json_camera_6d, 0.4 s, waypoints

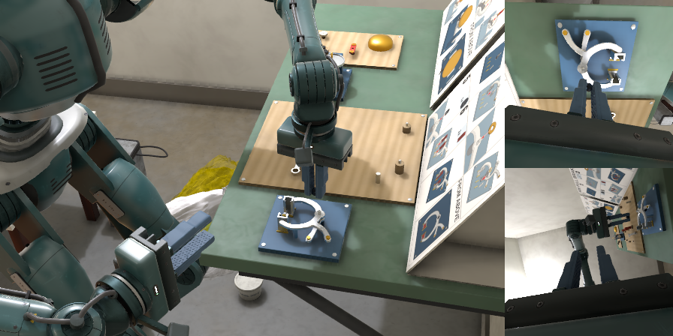R -66 82 927, 64 -53 55, 8 76 64, 25. L 104 34 1181, 6 77 63, -89 -25 39, 9. Base. Camera 1641, -8 -77 -64
{"right": {"position": [-0.066, 0.082, 0.927], "rotation": [0.764, 0.368, -0.530, 0.080, 0.761, 0.644], "gripper": 0.025}, "left": {"position": [0.104, 0.034, 1.181], "rotation": [-0.461, 0.585, -0.668, -0.885, -0.248, 0.394], "gripper": 0.009}, "base": [0.000, 0.000, 0.000]}

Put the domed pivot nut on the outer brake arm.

{"right": {"position": [-0.067, 0.081, 0.927], "rotation": [0.763, 0.365, -0.533, 0.083, 0.762, 0.642], "gripper": 0.025}, "left": {"position": [0.111, 0.058, 1.177], "rotation": [-0.325, 0.613, -0.720, -0.943, -0.151, 0.297], "gripper": 0.007}, "base": [0.000, 0.000, 0.000]}
